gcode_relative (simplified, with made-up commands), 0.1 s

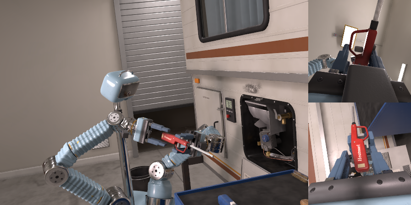R 381 -213 1011, 95 13 -29, -26 -19 -95, 48. L 443 -219 989, -28 -93 26, 24 19 95, 47. Camera 1019 -1194 1320, -56 82 -14, 83 55 -11

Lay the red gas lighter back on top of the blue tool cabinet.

T2 G91 G1 X0.0 Y0.0 Z0.0 A0.0 B0.0 C0.0 S37.0
